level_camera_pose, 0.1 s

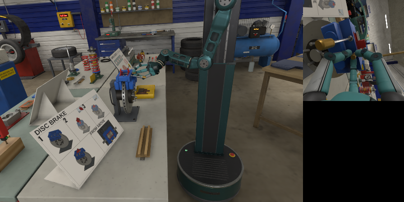R -129 367 1139, -96 12 -25, -26 -67 70, 13, tips 0 -14 152, 12 7 152, -14 8 152. Base. Camera 656, -3 45 89, 100 6 0
R468592535404512475474433570013t500500500i500500500m500500500 B500500500

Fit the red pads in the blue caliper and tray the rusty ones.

R469592535404512475474433570025t500493500i506504500m494504500
